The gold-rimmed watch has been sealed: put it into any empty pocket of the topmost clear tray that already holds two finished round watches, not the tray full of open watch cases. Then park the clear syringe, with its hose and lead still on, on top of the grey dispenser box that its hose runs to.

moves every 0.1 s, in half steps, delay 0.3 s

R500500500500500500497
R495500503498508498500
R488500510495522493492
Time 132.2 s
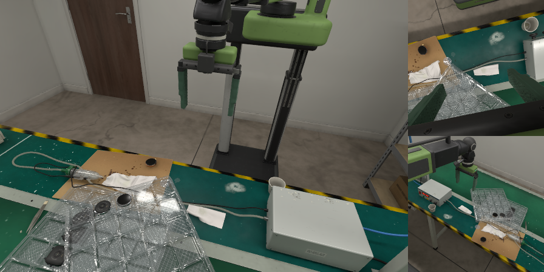C536 R504568369500600500597500475110e516501391

R476498519488546487500
R461496529484570480492
R452492535481588474500
R443486539480600467493
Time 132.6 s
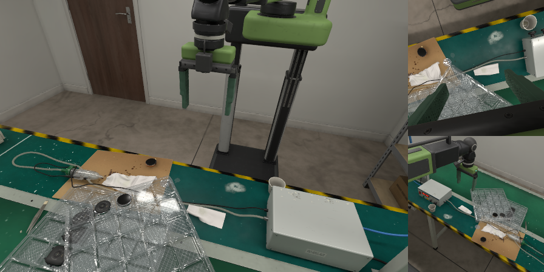C536 R503568370502600499595498470100e515501392

R438482542479606463500
R436476544479608461493
R435472546480608459500
R433468546481606455492
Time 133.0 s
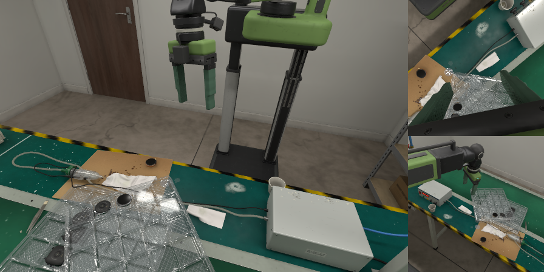C536 R496567375512598485571481432085e504501403

R433462547481606453500
R431458547482604449494
R430454551480602447500
R428450553481600445500
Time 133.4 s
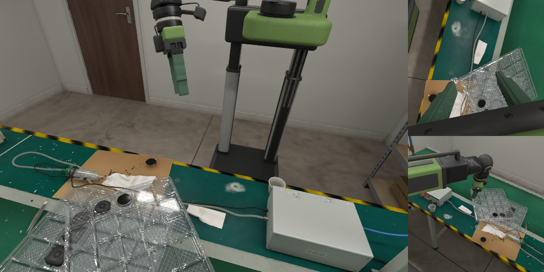C536 R486563382519592466516462409070e492501421

R427446556479600443500
R424442560478598440500
R423438566476596436500
R422436570473594433500
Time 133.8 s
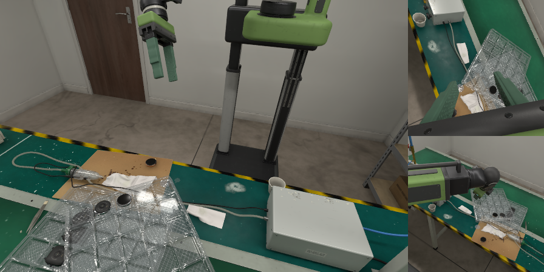C536 R475556390520581445456458421064e483501439

R424436570473586435500
R431438569474578439500
R443448560476562450500
R458460544481546461500
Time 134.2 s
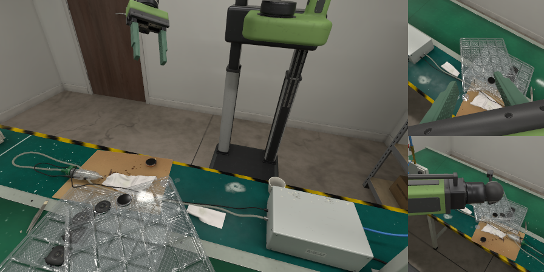C536 R463547400512568427412474461064e478501457

R474474527486528477500
R485486513492516488500
R495494505497506495500
hold
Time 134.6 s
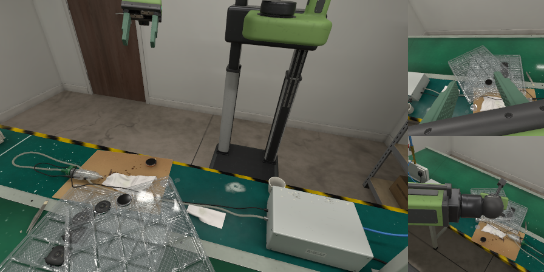C536 R455539409503556417400497495064e477501472

hold
hold
R500502500
R500508500e500506500
R500514500e500514500
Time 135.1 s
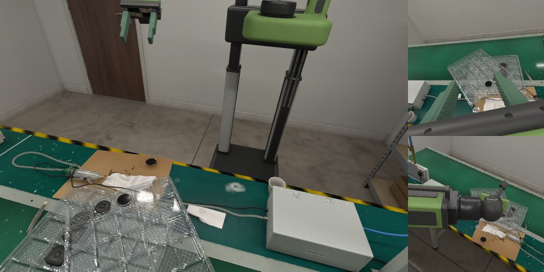C536 R454538410501554416400500499064e477501475

R500524500e500524500
R500532500e500532500
R500542500e500542500
R500550500e500550500
R500560500e500556498
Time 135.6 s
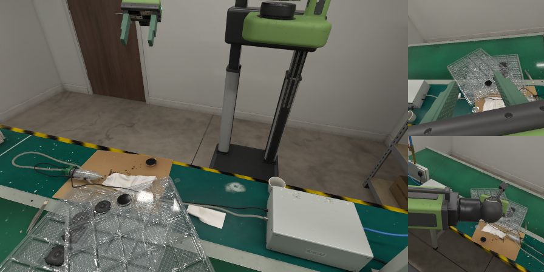C536 R454540410501554416400500499064e477503475

R500566500e500560498
R500574500e501562494
R500576500e501562494
R500574500e501562496
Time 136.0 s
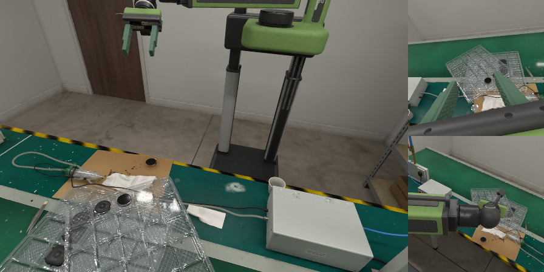C536 R454548410501554416400500499064e477510475

R500570500e500562498
R500570500e500562498
R500568500e500562498
R498568500e500562498
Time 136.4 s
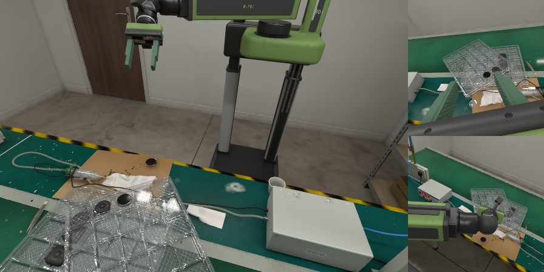C536 R454558410501556417400500499064e477520474

R498570500e500562498
R500570500e500562498
R500568500e502562498
R500568500e502562498
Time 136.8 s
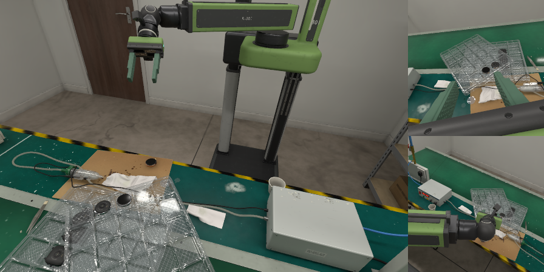C536 R453568410501556417400500499064e477530474

R500568500e500562498
R500570500e500562498
R500570500e500562498
R500568500e500562498
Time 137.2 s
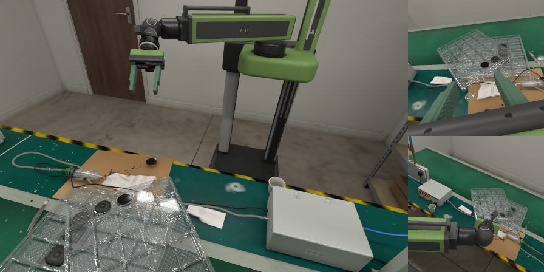C536 R453578410501556417400500499064e477540474

R500568500e500562500
R500568500e500562498
R500568500e500562498
R500570500e500562498
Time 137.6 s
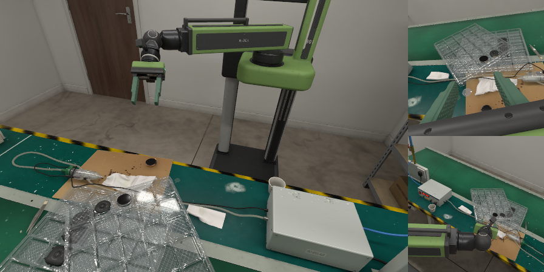C536 R453589410501556417400500499064e477550474

R500568500e500562498
R500568500e500562498
R500568500e500562498
R500570500e500562498
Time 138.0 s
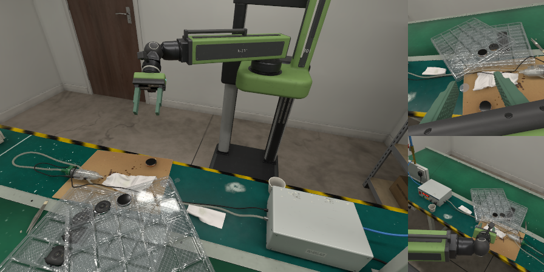C536 R453599410501556417400500499064e477560474

R500570500e500562498
R500568500e500562498
R500570500e500562498
R500568500e500562498
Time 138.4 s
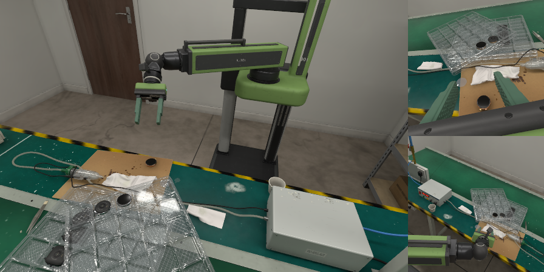C536 R453609410501556417400500499064e477570474

R500568500e500562498
R500568498e500562498
R500568500e500562498
R500566500e500562500
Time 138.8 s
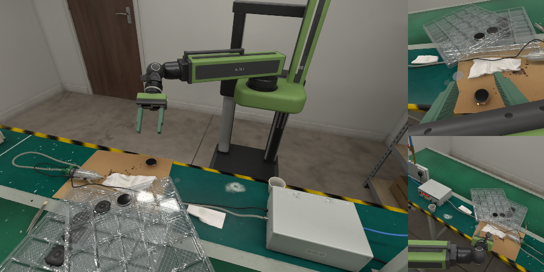C536 R454619410501556417400500499064e477580474

R500562500e500562502
R500556500e501562504
R500548500e502554502
R500538500e500540502
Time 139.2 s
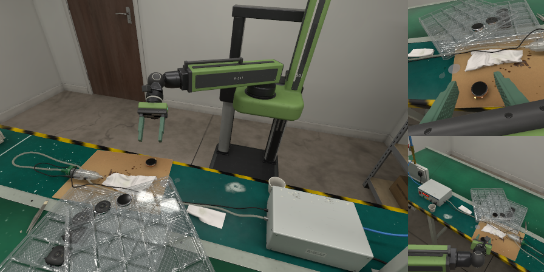C536 R454628410501555417400500499064e477590474

R500526500e500528500
R500516500
hold
hold
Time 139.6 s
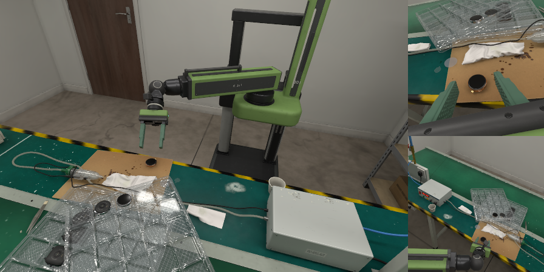C536 R454636410501554416400500499064e477599475

hold
R501512478506500499500
R501524455512500500500
R502540439520500500500
R503548437526500501500
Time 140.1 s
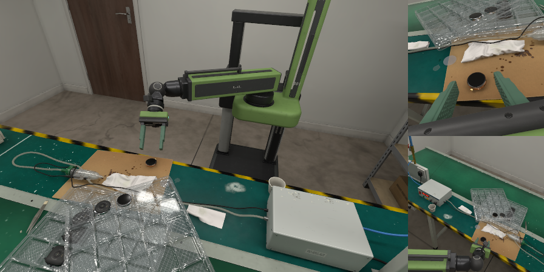C536 R454637410501554416400500499064e477601475

R503542456522500501500
R501530474516500501500
hold
R501508496
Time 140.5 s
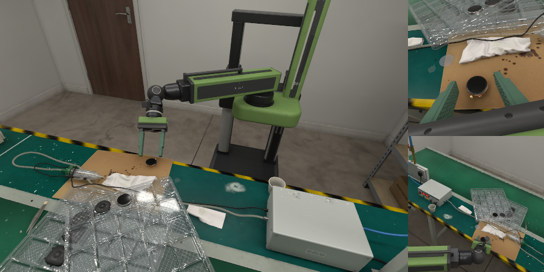C536 R454642403501561421400500499064e476601466

hold
hold
hold
R500500500500502500473
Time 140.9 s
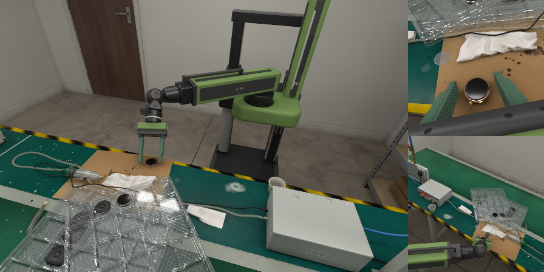C536 R454645400501567426400500499064e476601460

hold
hold
hold
hold
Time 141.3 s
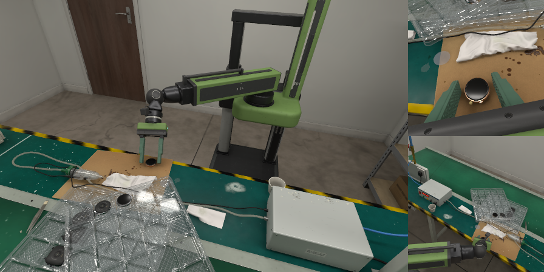C536 R454646400500567426400500499049e476601460

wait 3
R500496500
R500482500e498482500
R500466500e498466500
R500452500e498452500
R500450500e498448500
R500460500e498460500
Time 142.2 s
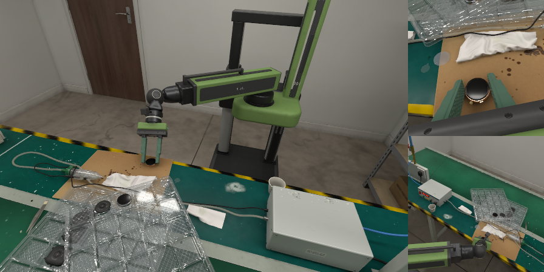C536 R454645400500567426400500500042e477600460

hold
hold
hold
hold
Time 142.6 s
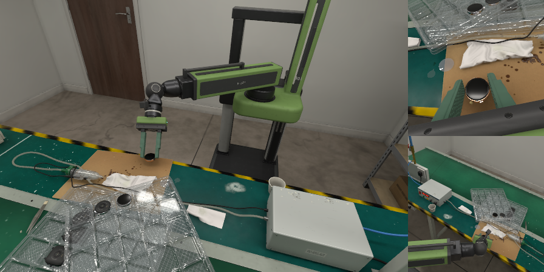C536 R454638400500567426400500500042e477593460

R501490496494500499500
R500478488488500500500
R500460471478504499500
R499446453471508500500
R499442424469514500500
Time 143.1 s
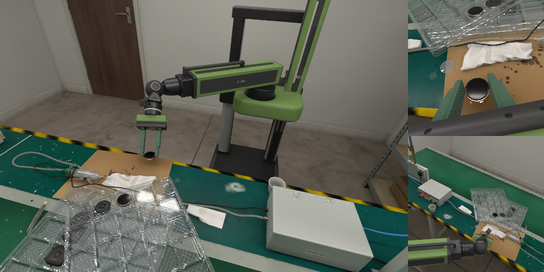C536 R454637400500567425400500500042e477592460

R500446400473518501500
R500462382481522502500
R500476371487526501500
R501488367494528501500
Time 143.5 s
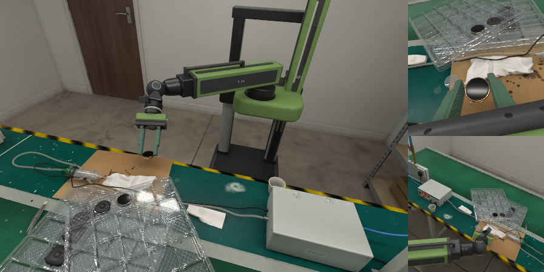C536 R454630393498557418400500503042e478592460

R501494367498528500500
R501498367500528500500
R501500367500528500500
R501502367502528500500
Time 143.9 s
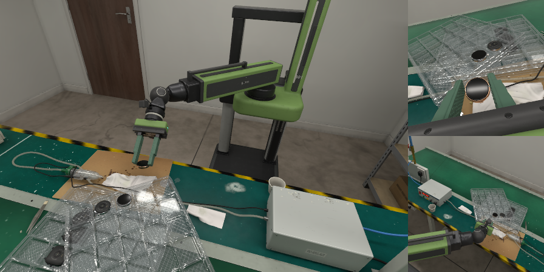C536 R454626375487550415401500515042e483592446

R500504369502528500500
R501504378502526500500
R500502390502524500500
R501502414502518500500
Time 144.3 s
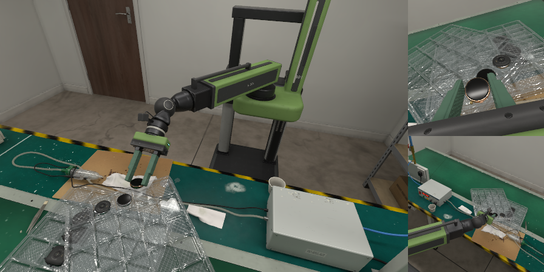C536 R454626354475551418404501529042e489592427

R502500439500514500500
R501500465500508500500
hold
hold
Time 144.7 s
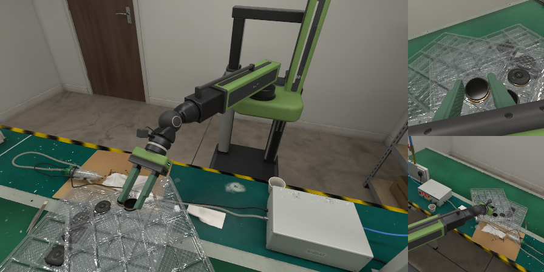C536 R454627337465552422409500542042e494592408

hold
hold
R491518494509500496500
R484534490516502493500
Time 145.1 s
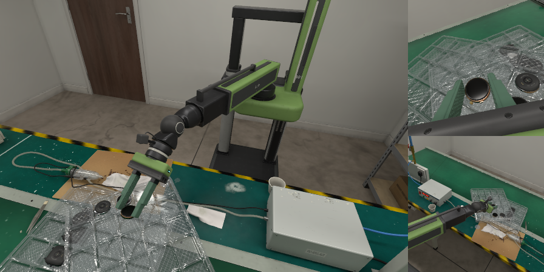C536 R454627332462552424411500545042e495592404

R484540489520502492500
R489534494518502493500
R496522497
R498512500507500497510
